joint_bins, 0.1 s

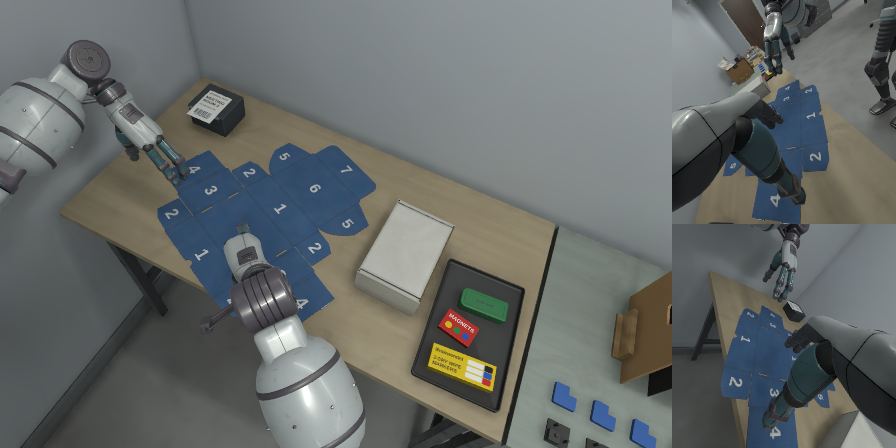R joints 41 25 -44 118 29 -71 7, 602 51 155, 20 5 -98, 66 73 18, 119, tips 21 -14 152, 30 130 154, 6 130 154. L joints 57 35 -17 61 82 -104 -89, 733 399 149, -1 -11 -99, 8 99 -11, 119, tips 21 14 152, 30 -130 154, 6 -130 154. Torso joints 543. Base. Camera 284 -232 987, 52 18 -84, 45 -89 8

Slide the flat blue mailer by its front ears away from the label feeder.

128 127 128 129 131 124 132 255 128 128 128 128 128 128 128 128 128 128 128 128 128 128 128 128 255 128 128 128 128 128 128 128 128 128 128 128 128 128
